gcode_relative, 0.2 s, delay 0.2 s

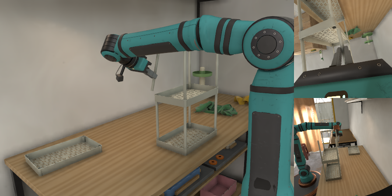R 551 -233 325, -27 -77 -58, 94 -33 0, 11. Base. Camera -16 685 518, 53 -81 -26, -84 -54 -4

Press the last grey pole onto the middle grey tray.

G91 G1 X0.0 Y0.0 Z0.0 A0.0 B0.0 C0.0 S0.0
